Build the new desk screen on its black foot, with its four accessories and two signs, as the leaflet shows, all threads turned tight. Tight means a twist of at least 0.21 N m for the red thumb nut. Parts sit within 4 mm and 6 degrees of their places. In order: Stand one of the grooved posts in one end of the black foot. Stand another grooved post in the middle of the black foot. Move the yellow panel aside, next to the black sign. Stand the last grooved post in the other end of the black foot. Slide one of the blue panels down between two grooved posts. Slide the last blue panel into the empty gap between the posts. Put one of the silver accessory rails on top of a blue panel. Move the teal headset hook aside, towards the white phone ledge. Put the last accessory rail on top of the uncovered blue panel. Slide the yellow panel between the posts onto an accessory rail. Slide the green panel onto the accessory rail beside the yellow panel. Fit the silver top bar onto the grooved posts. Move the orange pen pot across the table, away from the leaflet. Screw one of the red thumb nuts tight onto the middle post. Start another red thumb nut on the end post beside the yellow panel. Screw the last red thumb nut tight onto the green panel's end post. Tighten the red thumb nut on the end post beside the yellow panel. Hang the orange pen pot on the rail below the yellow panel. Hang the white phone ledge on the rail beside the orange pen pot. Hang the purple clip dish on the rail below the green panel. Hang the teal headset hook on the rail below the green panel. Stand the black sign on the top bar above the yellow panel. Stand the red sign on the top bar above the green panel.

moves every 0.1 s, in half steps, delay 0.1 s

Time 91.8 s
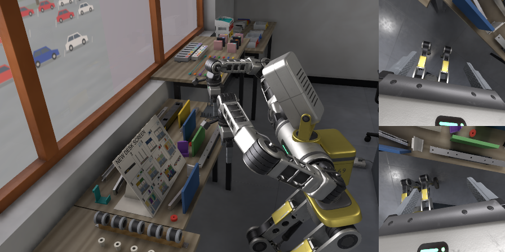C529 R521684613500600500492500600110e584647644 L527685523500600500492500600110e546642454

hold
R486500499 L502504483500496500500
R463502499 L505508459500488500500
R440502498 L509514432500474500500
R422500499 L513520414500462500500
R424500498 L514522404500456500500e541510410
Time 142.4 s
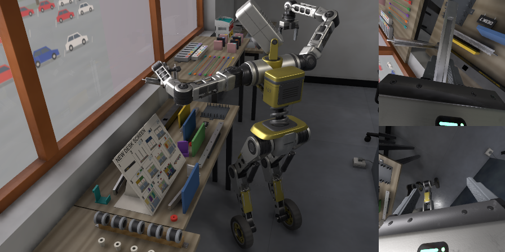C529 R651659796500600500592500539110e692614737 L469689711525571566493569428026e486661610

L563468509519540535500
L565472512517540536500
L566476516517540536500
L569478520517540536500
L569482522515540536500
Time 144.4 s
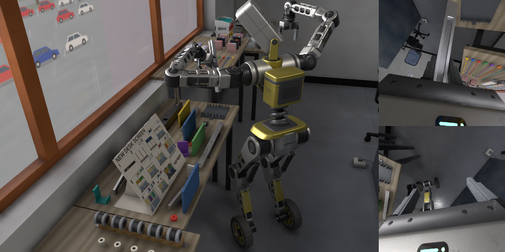C529 R651660796500600500592500538110e692614737 L533677736562568540431522569026e473654648

L531494537527542505500
L528492544530540509500
L519488547522526508500
L510488545511510504500
L505490528
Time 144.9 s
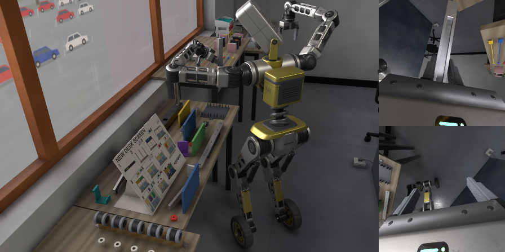C529 R651660796500600500592500539110e692614737 L540675746571564529460502592026e474655665

L502496510502500500500
L498498500
hold
hold
hold
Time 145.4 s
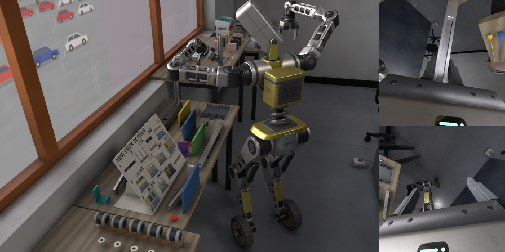C529 R651659796500600500592500539110e692614737 L541674750571564530461500592026e475654668

B499500504
B497500515
B495500532
R498498498 B492500547
L498498498 B489499559
R498498498 B488499566
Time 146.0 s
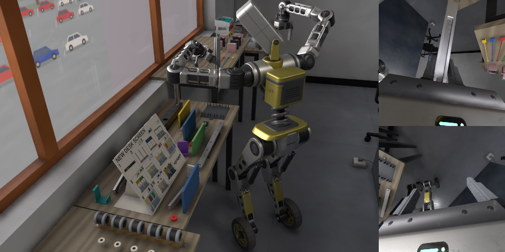C529 R640660798500600500589500546110e686614743 L534674742568564536453500588026e476654655

L500498498 B488499568
B489500565
B490500558
B492499546
L502498500 B494499532
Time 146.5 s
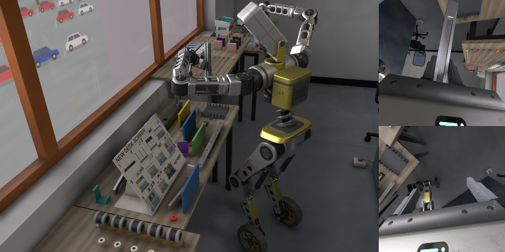C529 R608659797500600500575500567110e666613755 L520674717557564552433500574026e484654618

R504502503 B497500516
B502500509
R502500500 L500498502 B508500516
B515501532
R496502499 B521501547
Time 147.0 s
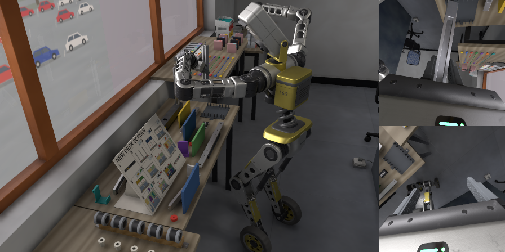C529 R598659796500600500569500573110e659614759 L516674710552564556427500568026e488654609

R494500498 L497500497 B526501558
B530502566
B531502570
B531502569
B529502565
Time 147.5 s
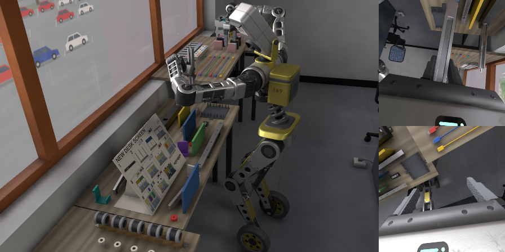C529 R555659799500600500551500586110e623614776 L494674696539564566414500551026e490654592

R500500500 B526502558
B521501548
R503498499 B515500535
B508500519
R506500502
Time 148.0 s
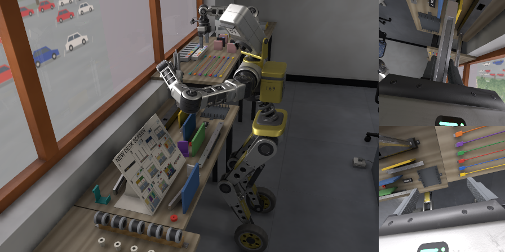C529 R516659793500600500533500595110e587613785 L477674680525564573405500532026e495654577

L502498501
hold
hold
hold
hold
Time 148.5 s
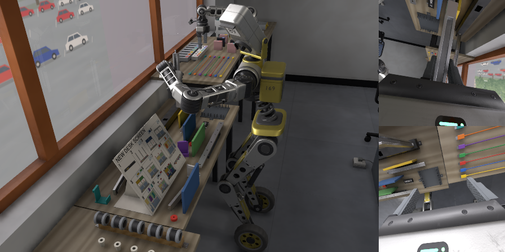C529 R515659793500600500532500595110e586614785 L477674680524564573405500531026e495654576

E498500
E485502
E459506
E425511
E394515
E372518
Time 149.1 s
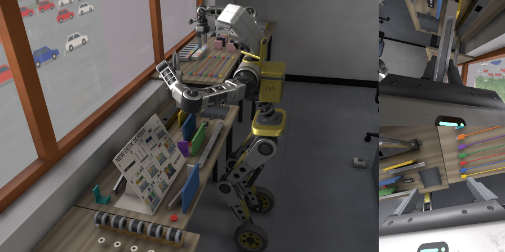C529 R515659793500600500532500595110e586614785 L477674680524564573405500531026e495654576

E363520
E367519
E386516
E416512
hold
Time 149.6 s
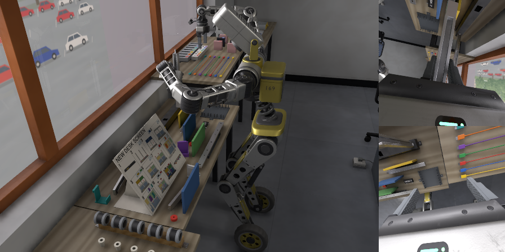C529 R515659793500600500532500595110e586614785 L477674680524564573405500531026e495654576

hold
hold
hold
hold
hold
hold
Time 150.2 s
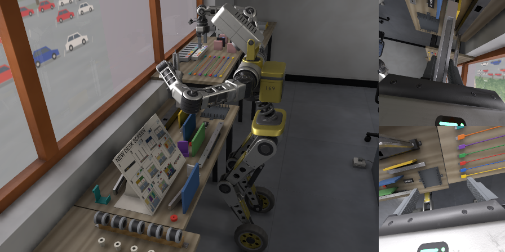C529 R515659793500600500532500595110e586614785 L477674680524564573405500531026e495654576

L489516517
L478534533
L467548550
L459556559
L458562561
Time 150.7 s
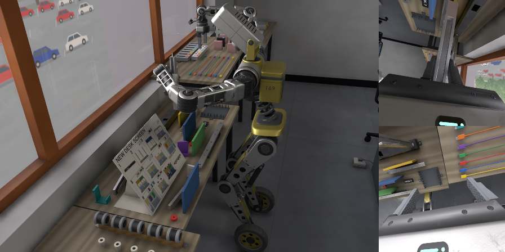C529 R515659793500600500532500595110e586614785 L471682688524564573405500531026e491657582

L457564564
L457564564
L457562564
L456562562
L459560559
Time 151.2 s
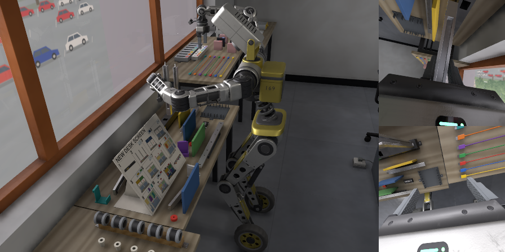C529 R515659793500600500532500595110e586614785 L459700705524564573405500532026e483665601

L467550550
L476534536
L487516517
hold
L500498500500502500500
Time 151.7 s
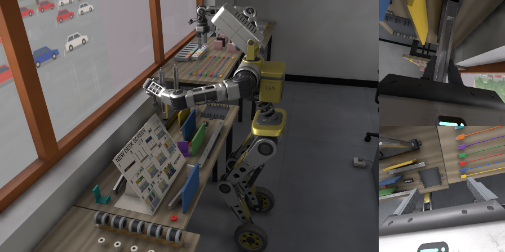C529 R515659793500600500532500595110e586614785 L453710715524564573405500531026e481671616

hold
hold
L499502498
L499508498503498501500
L499514498
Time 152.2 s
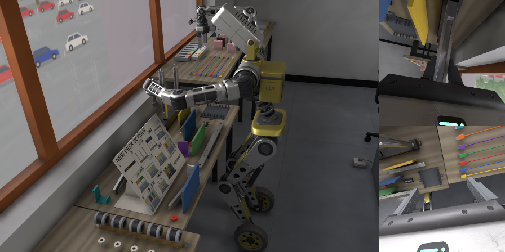C529 R515659793500600500532500595110e586614785 L453711715525564573405500532026e481671617

L500516500
L500524500
L500534500
L500546500
L498538501e503514508
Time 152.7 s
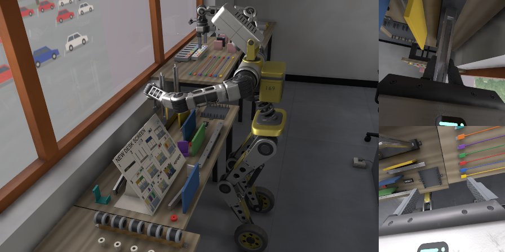C529 R515660793500600500532500595110e586614785 L453718715524564573405499532026e482675617

L500528500
L500520500
hold
L500502500
hold
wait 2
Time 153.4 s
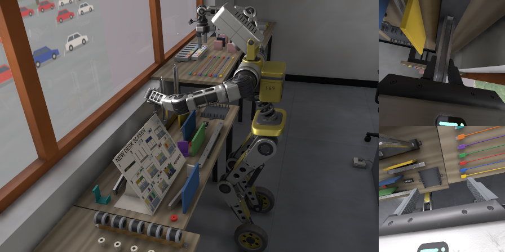C529 R515659793500600500532500595110e586614785 L453724715524563574405499531026e483678618

R503500503500502500500
R506500506500506500500
R510498511501508502500
R515498514501512502500
R521498518499516503500e523502500
R526498521499518503500e528502501
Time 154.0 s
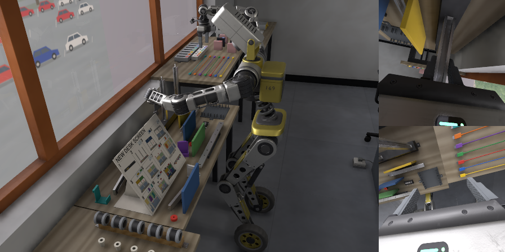C529 R517659795499600500538500593110e589614786 L453724715524563574405499531026e483678618

R529498522499520503500e530504502
R532502525497524503500e533508503
R535506526495528504500e538512506
R538508525495530504500e540514505
R540510524495532504500e544518506
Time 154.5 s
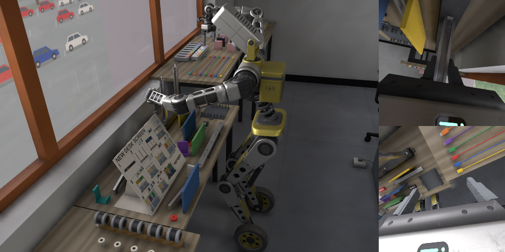C529 R526660801495600498557504582110e598616787 L453724715524563574405499531026e483678618

R541514522493532505500e544524506
R541520520491534503500e542526506
R538526517489534504500e541532507
R534530513487534505500e541536507
R532534508484534503500e537540508
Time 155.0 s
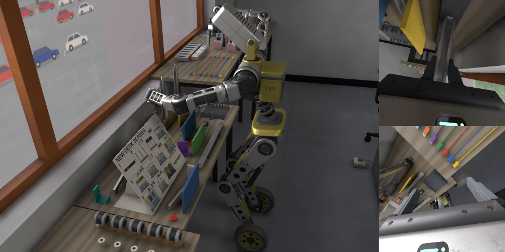C529 R537664807490599493579513560110e610623788 L453724715524563574405499531026e483678618

R525538500484532501500e533544510
R519542493482530502500e527548512
R511546488481530500500e521550512
R502546480481528500500e515552512
R493544473478524499500e508552512
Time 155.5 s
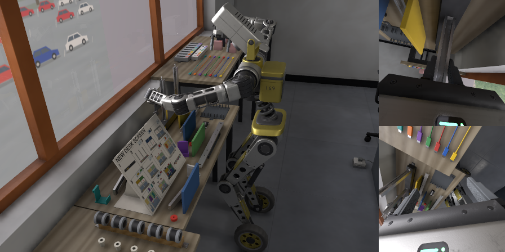C529 R543675807483597480593523530110e618636791 L453724715524563574405499531026e483678618

R486542467478522497500e497556516
R480540460480518496500e493556515
R472536457482516496500e484546514
R468532450483514493500e478546516
R464526445485512493500e472542516
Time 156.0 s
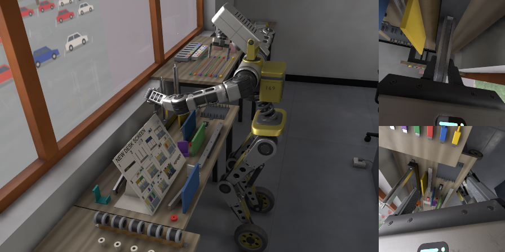C529 R539686797480592466597524507110e617650795 L453724715524563574405499531026e483678618

R461518444488508491500e465532514
R463514441490506491500
R463510441495506491500
R465506442497506491500e455512511 Le498500501
R468502444499504490500e455502511
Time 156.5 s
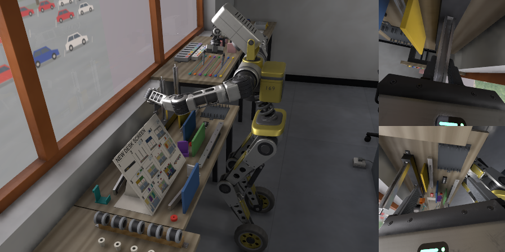C529 R528692781484590458599516496110e607659799 L453724715524563574405499531026e483678618

R468496439502504489500e449492507 Le500498500
R473496446506504487500e451486506 Le500500500
R480494454509506488500e456484502
R484494459511506490500e460478501 Le500498500
R487494464514506491500e461472499
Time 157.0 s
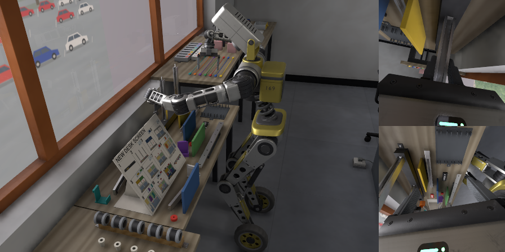C529 R521691766492592462600505492110e594657801 L453724715524563574405499531026e483677618

R489492470514506493500e470468498
R493492475514506493500e469470496
R497492480514508493500e473470495
R497494484517510494500e479466495
R499494490518510496500e483466493
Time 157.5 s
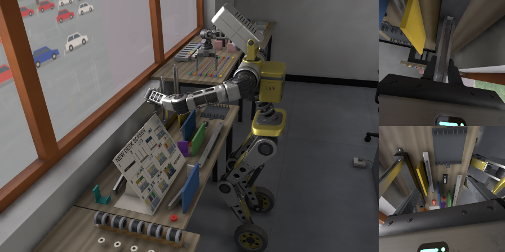C529 R519689758498597476599499486110e585649800 L453724715524563574405499531026e483677618

R502494493516508497500e487466492
R501494496514508497500
R501494497514508497500e491472493
R503494501512508498500e495470491
R503494501510508499500
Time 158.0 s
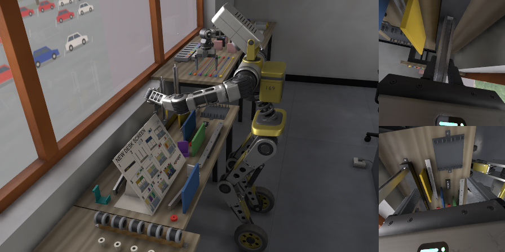C529 R519687757499600491597498477110e581640798 L453724715524563574405499531026e483677618

R503496501510508499500e495480493
R501498504508506499500
R501496502506504500500
R501498502e501488496
hold
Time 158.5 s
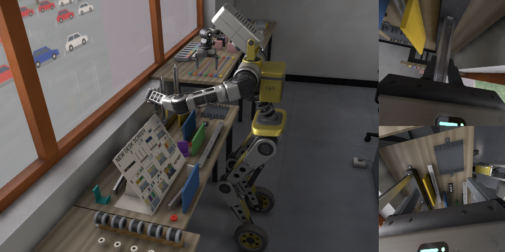C529 R520686757500600499596500471110e580636796 L453724715524563574405499531026e483677618

hold
hold
L500502500500500500522
R500500500
hold
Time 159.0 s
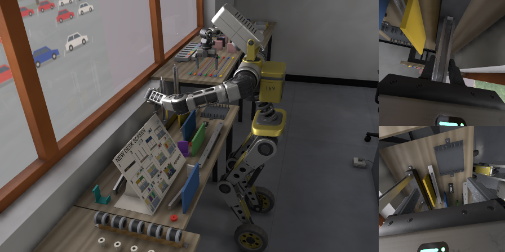C529 R520686757500600500596500471110e581634796 L453724715524563574405499531046e483678618

hold
R494506496500500500460 L497492492
R481522488500500500460 L491478475
R466540476502500499460 L485462452
R455556467502502499468 L485448431501500502500
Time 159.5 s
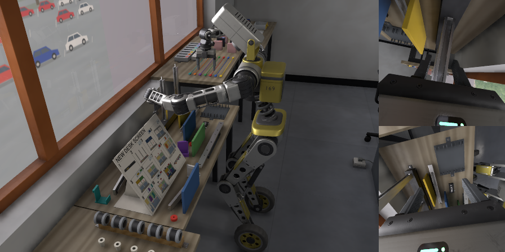C529 R518688756500600500596500471074e578634795 L452722713524563574405499531048e483677616

R446564462 L489440421501502504500
R444566460 L500440415503502508500
R444568460 L510444414503500509500
R443568458e425512467 L516444412503500508500
R441566459e425516462 L518446411
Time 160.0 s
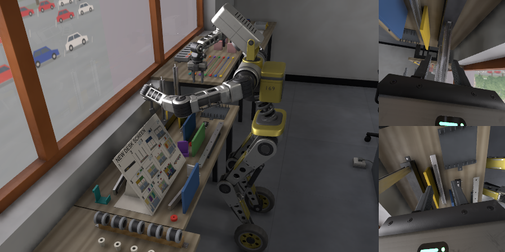C529 R504705746501600501595499470042e559636789 L451707691520563575405493531048e486669595

R442566461e429524461 L518448411
R444568460 L518446413
R444568460 L520446412499502496500
R447560463 L522446410498502494500
R456548471 L522446410497500492500
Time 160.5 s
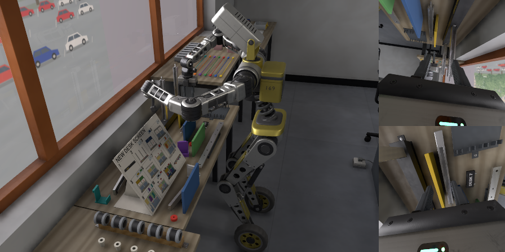C529 R488724735501600501595499470042e539643778 L456692667520563575405493532048e496663575

R472532480 L520446412497500491500
R488514491 L520446412497502492500
L519450419498502494500
L514460436499500496500
L506474458
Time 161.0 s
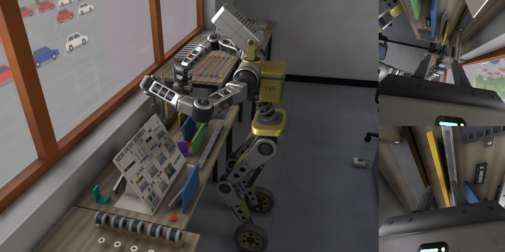C529 R482731730500600500595500470042e533648772 L462678643524564573405499532048e507659564

R498500501 L502488480
hold
hold
hold
R502514499
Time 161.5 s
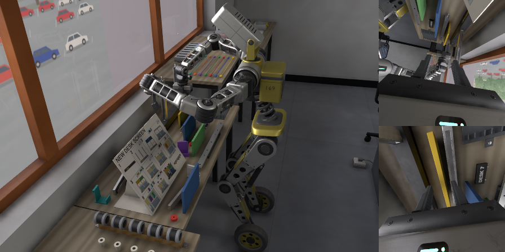C529 R481731730500600500595500470042e533648772 L463674637524564573405500532048e509658562

R501528497
R501538497
R501540497498498501500
R502540499
R501536502
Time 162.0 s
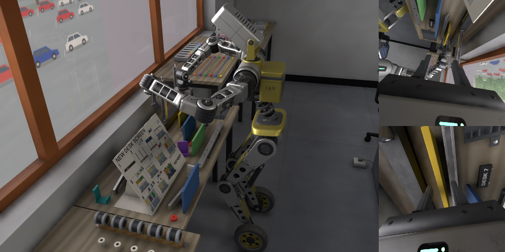C529 R482740730500600500596500471042e532652772 L463674637524564573405500532048e509658562

R500530500
R500520500
R498510501
hold
R500500500
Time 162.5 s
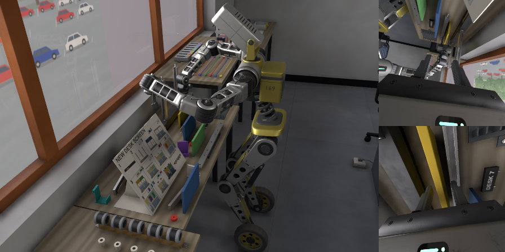C529 R482746730500600500596500471042e531656771 L463674637524564573405500532048e509658562

R502500499500500500460
R500500500500500500460
R500500500500500500479
hold
R500498500
R500488500
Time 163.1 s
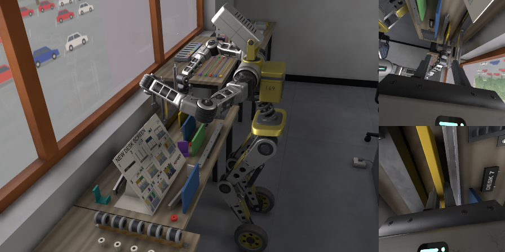C529 R482746730500600500596500471011e531657771 L463674637524564573405500532048e509658562

R500476500e503478501
R500464500
R500458500
R500460500
R500468500
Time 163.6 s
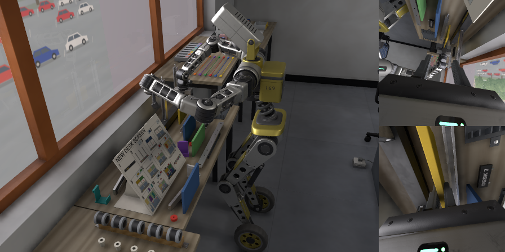C529 R482738730500600500596500471011e532652772 L463674637524564573405500532048e509658562

R499482498
hold
R500500500
hold
R500496500
R503476497
